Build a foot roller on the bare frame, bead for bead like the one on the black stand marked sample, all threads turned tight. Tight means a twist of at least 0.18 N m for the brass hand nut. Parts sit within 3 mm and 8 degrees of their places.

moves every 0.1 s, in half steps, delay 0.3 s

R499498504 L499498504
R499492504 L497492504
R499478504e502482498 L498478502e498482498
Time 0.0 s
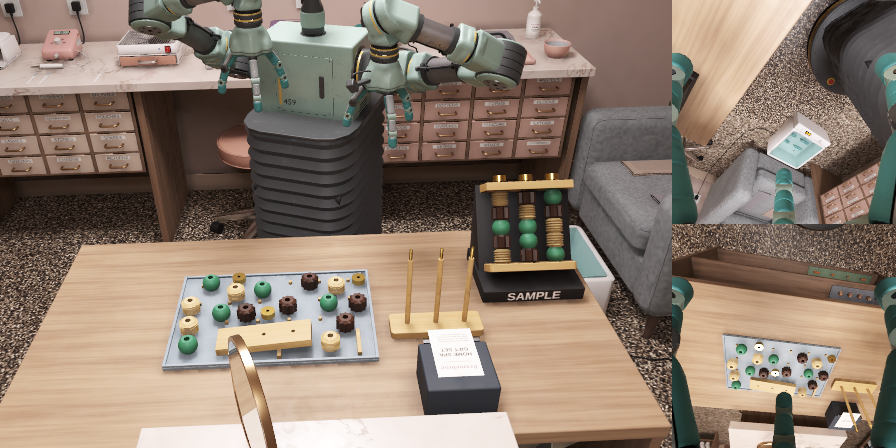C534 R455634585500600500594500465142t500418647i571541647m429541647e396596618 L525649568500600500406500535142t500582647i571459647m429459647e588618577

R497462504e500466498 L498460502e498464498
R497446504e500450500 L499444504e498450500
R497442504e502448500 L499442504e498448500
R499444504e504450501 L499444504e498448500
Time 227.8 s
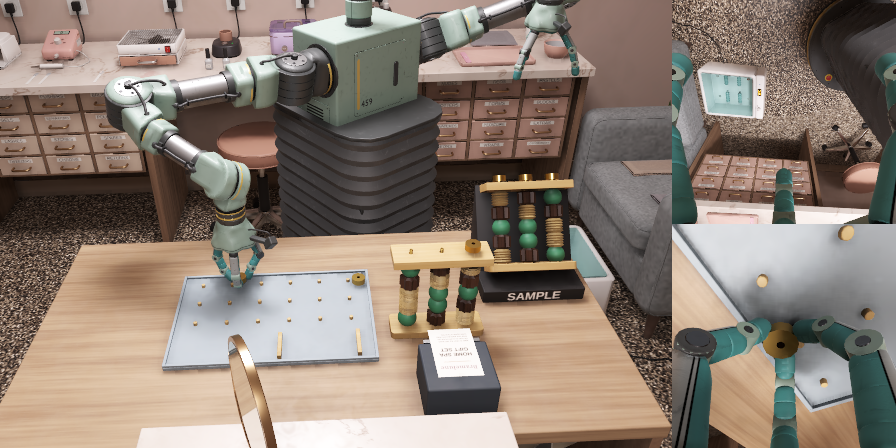C534 R445713519500600500416500446021t500480646i515508645m485510645e393628559 L622634614500600500421500439142t500582647i571459647m429459647e648603673

R560408476500478500500t500525486i474485481m526481480
R581416466500470500500t500527484i471483478m529480477
R590424461500466500500t500528483i470482477m531479475
R596430460500464500500
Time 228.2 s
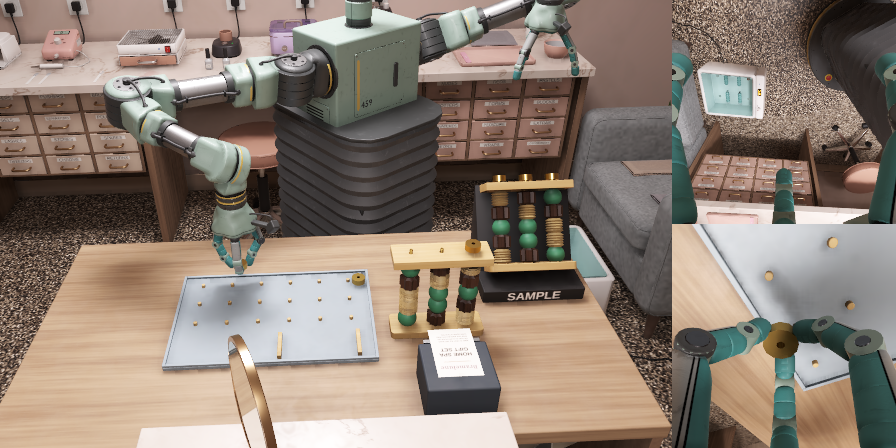C534 R448701518500600500419500441021t500480646i515508645m485510645e393628560 L622634614500600500421500439142t500582647i571459647m429459647e648604673

R598434459500464500500
R601440457500462500500
R603442457500460500500e595504406 Le500498498
R603444455500458500500
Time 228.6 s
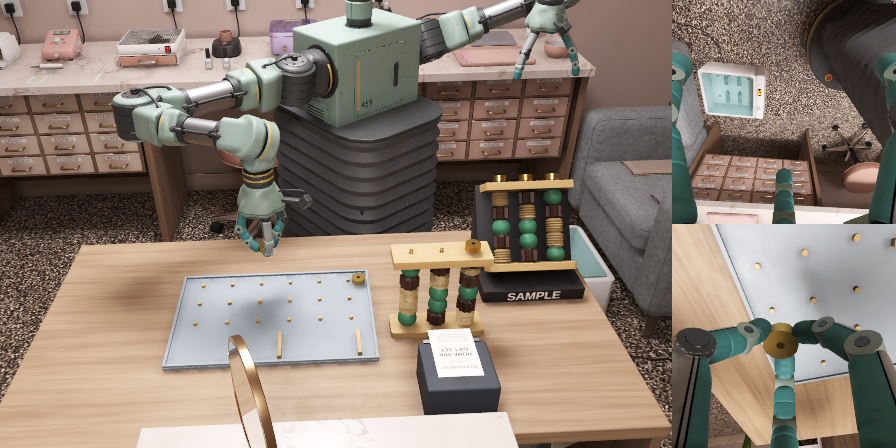C534 R464686511500600500433500426020t500480646i514508644m485510645e402630544 L622634614500600500421500439142t500582647i571459647m429459647e648604673

R603446455498458500500
R605450455500458500500t500528483i472481477m530478475
R605452455498460500500
R605452455498462500500
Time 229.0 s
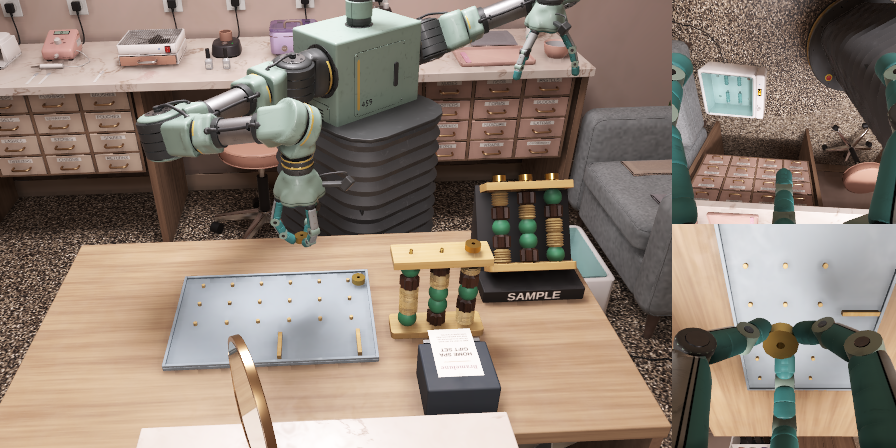C534 R484676502500600500455500411020t500480646i514509644m485510645e419631527 L622634614500600500421500439142t500582647i571459647m429459647e648603673

R605454455498464500500
R607458454500466500500
R607462456500468500500e616450475
R596468460498474500500e605460484
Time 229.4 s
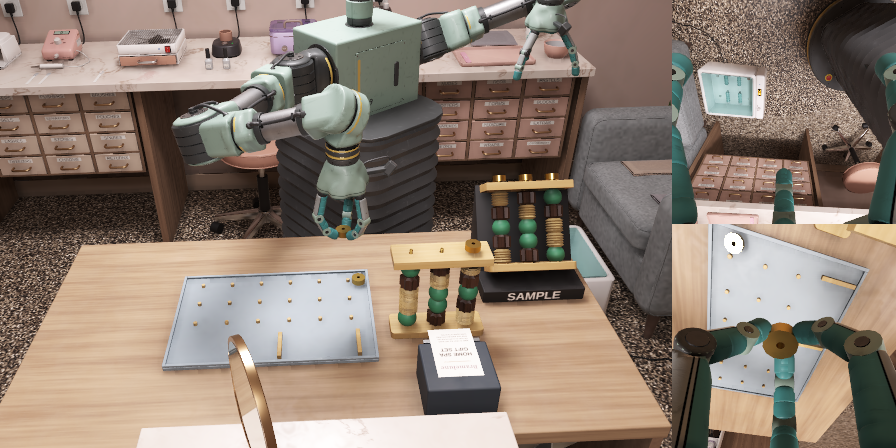C534 R504667493500600500480500402020t500480646i514508644m485509645e440627515 L622634614500600500421500439142t500582647i571459647m429459647e648603673

R579474466496480499500
R547486480
R519492492
hold
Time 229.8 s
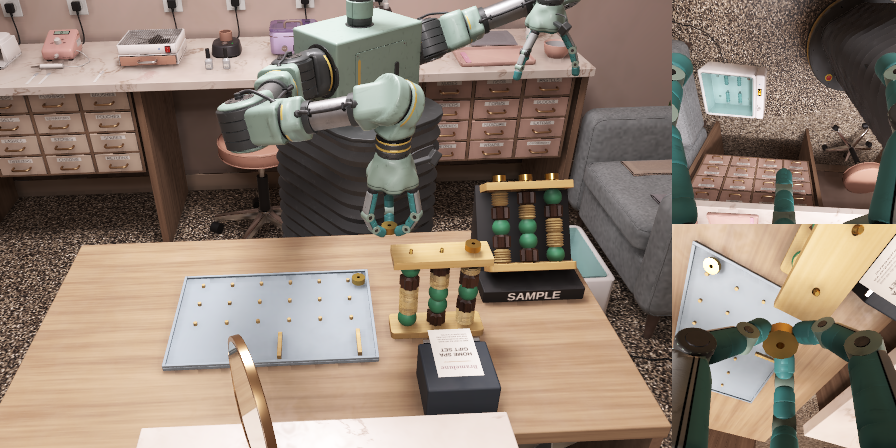C534 R524660484500600501501501400020t500480646i514508644m485509645e461618510 L622634614500600500421500439142t500582647i571459647m429459647e648603673

hold
Rt500529482m529477475
hold
R500502502
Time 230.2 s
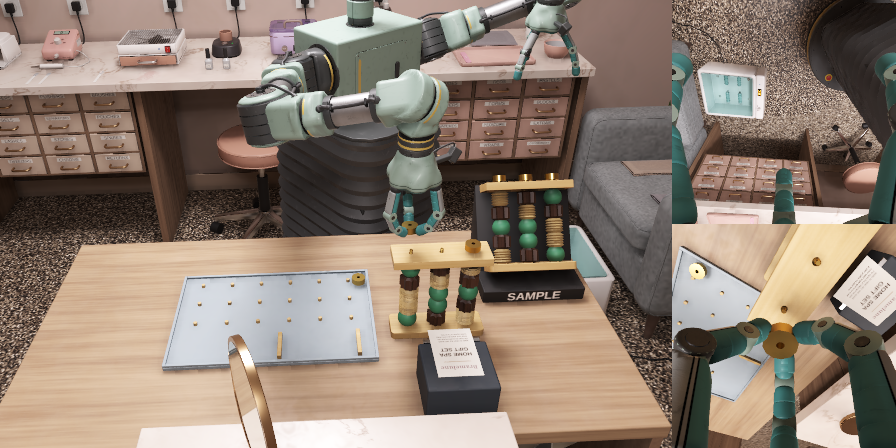C534 R531658481500600500506500400020t500480646i514508644m485509645e468616509 L622634614500600500421500439142t500582647i571459647m429459647e648603673

R504514503i473480478
R508530503
R508538503
R504538503
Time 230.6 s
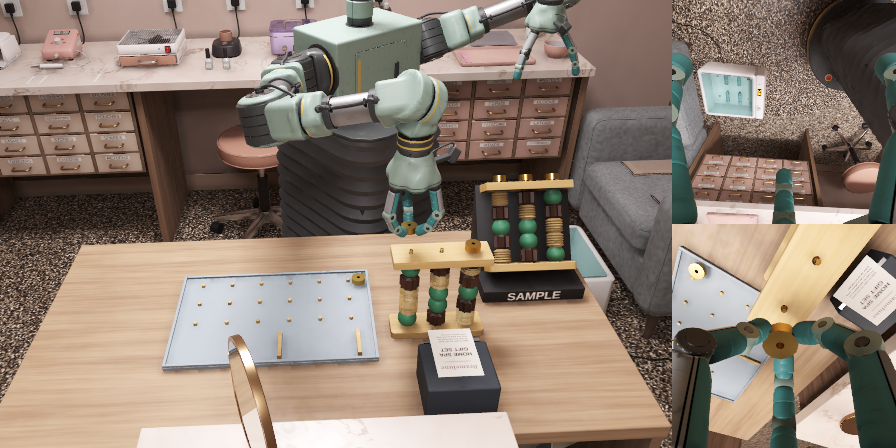C534 R531659481500600499506499400020t500480646i514508644m484509645e468617509 L622634614500600500421500439142t500582647i571459647m429459647e648603673

R500524502502500498500
hold
hold
hold
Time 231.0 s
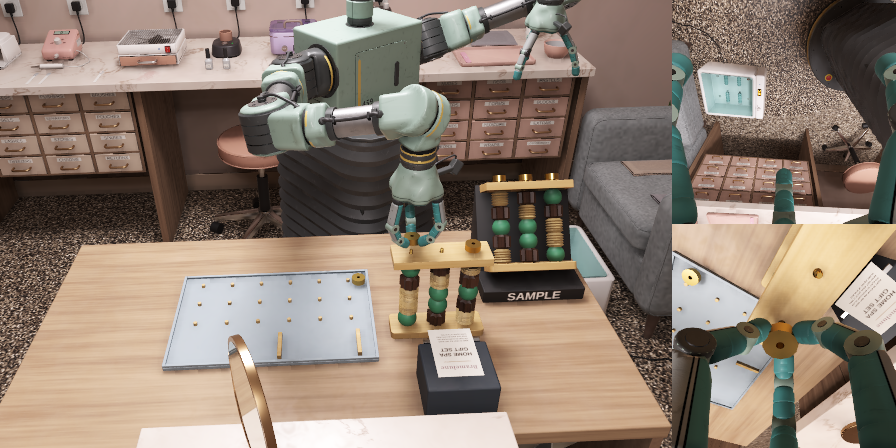C534 R532665481500600499506499400020t500480646i514508644m484509645e468621509 L622634614500600500421500439142t500582647i571459647m429459647e648603673

R497498504498500502500
hold
R498500502
R500502502
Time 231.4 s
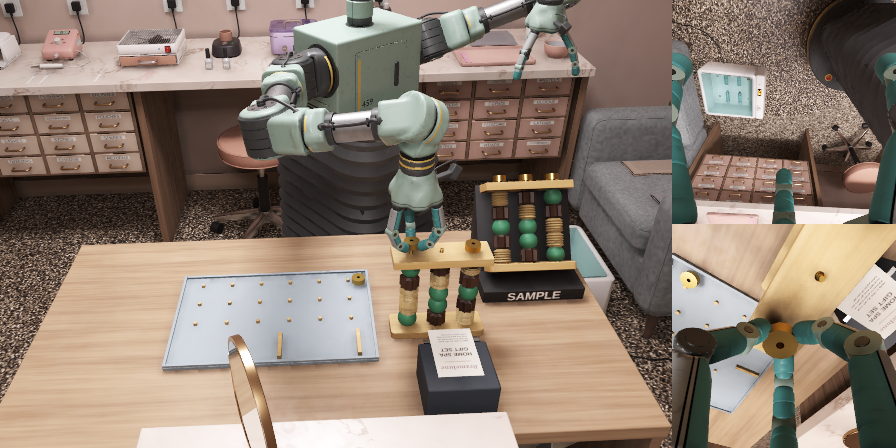C534 R532667481500600501506501400020t500480646i514508644m484509645e468622509 L622634614500600500421500439142t500582647i571459647m429459647e648603673

R500506502
R500506502i474480478
R498504502
R498502502
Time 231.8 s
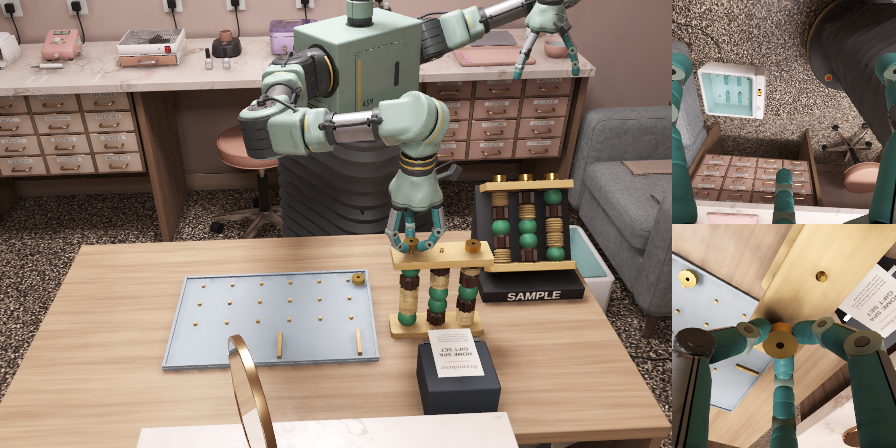C534 R532667481500600500505500400020t500480646i514508644m484509645e468622509 L622634614500600500421500439142t500582647i571459647m429459647e648603673

hold
hold
R497500504500508500500
R498500502500518500500
R498500502500536500500
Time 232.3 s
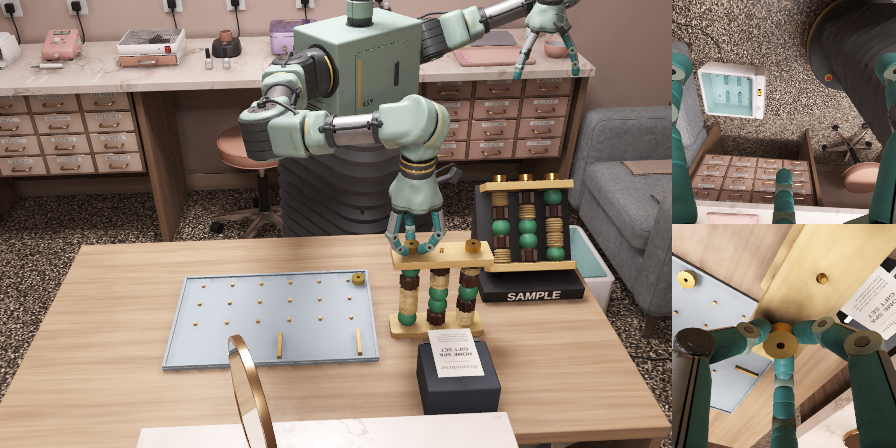C534 R532669481500600500506500400020t500480645i514508644m484509645e468623508 L622634614500600500421500439142t500582647i571459647m429459647e648603673

R498500502498554500500
R498500502498582500500
R496500501498608500500i475480479m529477476e508526497
R496500501500622498500
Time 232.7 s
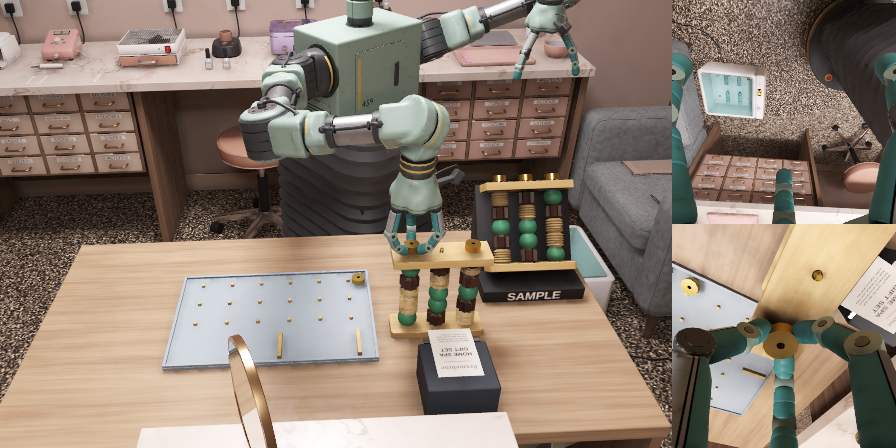C534 R532669481499600500494500400020t500480645i514508644m484509645e468623508 L622634614500600500421500439142t500582647i571459647m429459647e648603673

R496500501500626498500e504516499
R496500501500626500500
R497500504500628500500e506502499
R497500504500628500500
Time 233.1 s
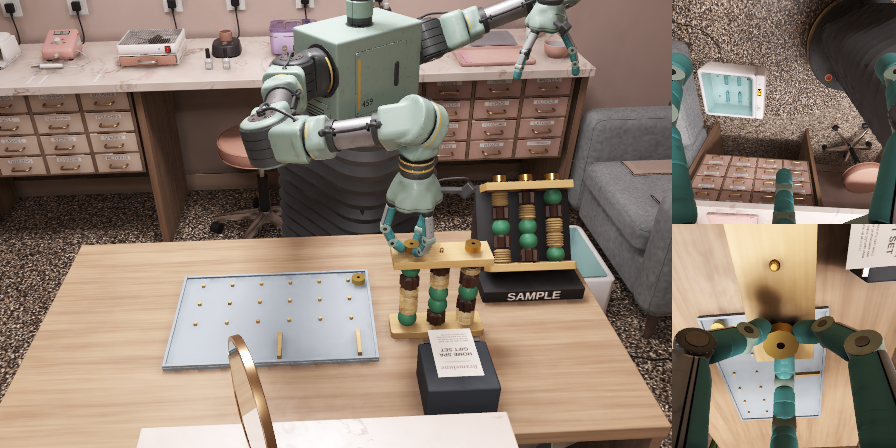C534 R532669481500600500437500423020t500480645i514508644m484509645e468627508 L622634614500600500421500439142t500582647i571459647m429459647e648603673

R497500504498628500500e502502500
R497500504500626502500
R497500504500626502500e504498501
R497500504500626500500m527476476e504496499
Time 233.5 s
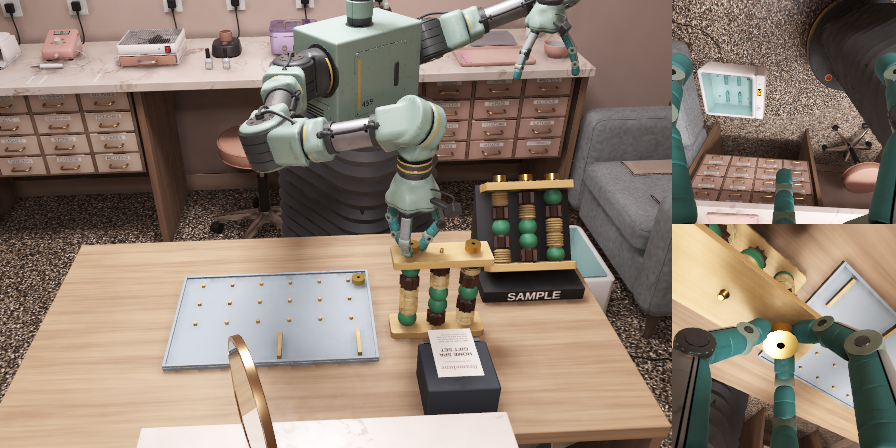C534 R531669481500600500400500494020t500480645i514508644m485509645e468628508 L622634614500600500421500439142t500582647i571459647m429459647e648603673

R497500504500626500500
R499500504500626500500e504502501
R499500504500626500500e508500499
R500500502500626500500
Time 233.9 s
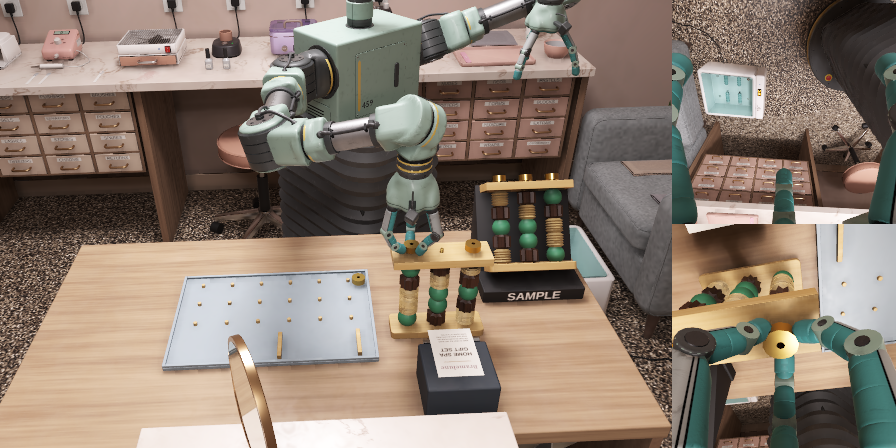C534 R531669482500600500428500570020t500480645i514508644m485509645e468627508 L622634614500600500421500439142t500582647i571459647m429459647e648603673

R500500502500626500500e508500499
R500500502500626500500
R500500502500626500500e508498499
R500500502500626500500i475481480e508496499
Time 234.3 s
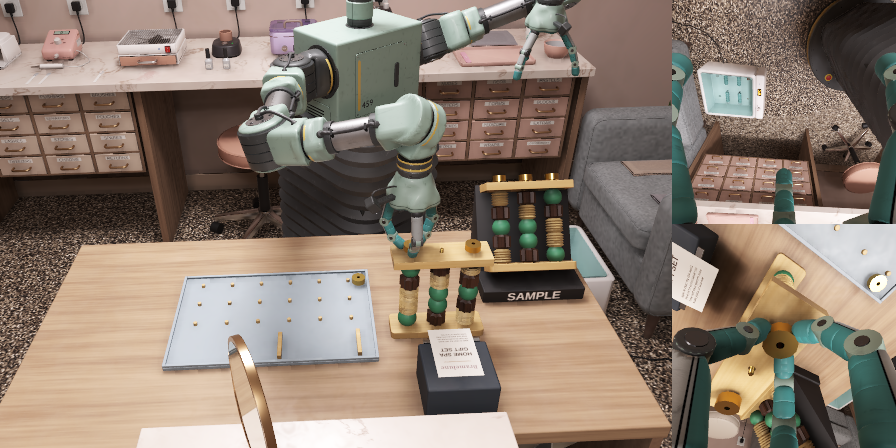C534 R531669482500600500503500600020t500480645i514508644m484509645e468628508 L622634614500600500421500439142t500582647i571459647m429459647e648603673

R500500502500626500500
R498500500500626498500e506500499
R498500500502626498500e508498499
R498500500500626498500
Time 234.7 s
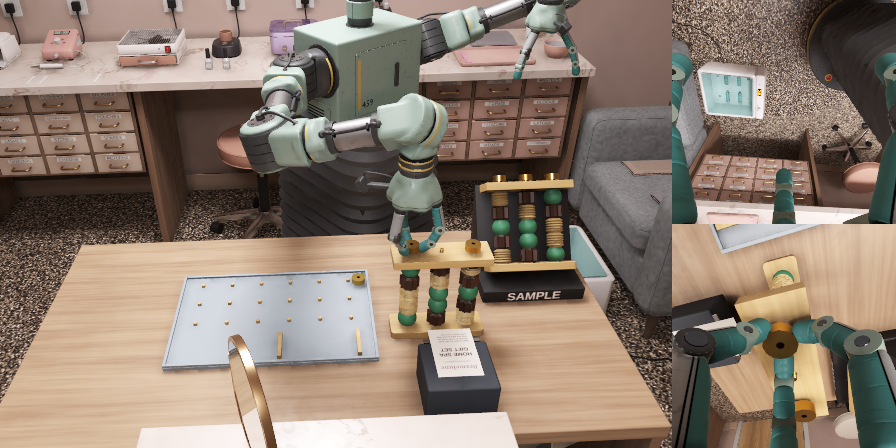C534 R532669483500600499576501565020t500480645i514508644m484509645e468628508 L622634614500600500421500439142t500582647i571459647m429459647e648603673

R498500500500626498500e508506499
R498500500500626500500
R498500500500618498500
R498500502500580498500
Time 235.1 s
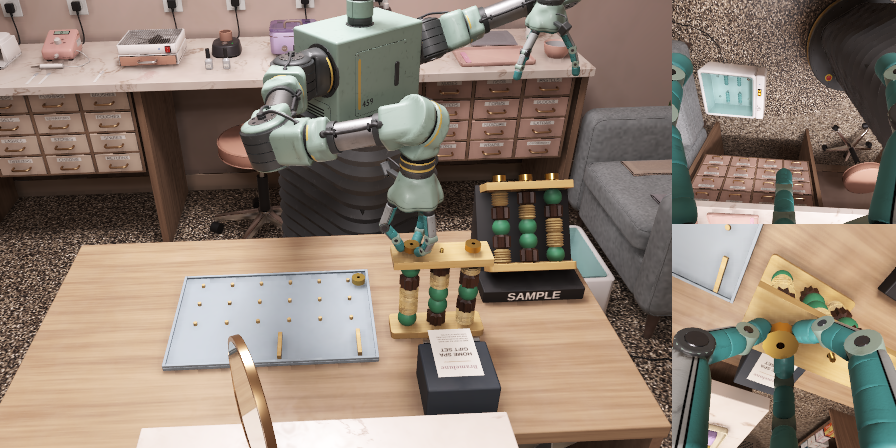C534 R532669482500600500599500489020t500480645i514508644m484509645e469628508 L622634614500600500421500439142t500582647i571459647m429459647e648604673

hold
R498500502500508500500
hold
R498500502500500500500
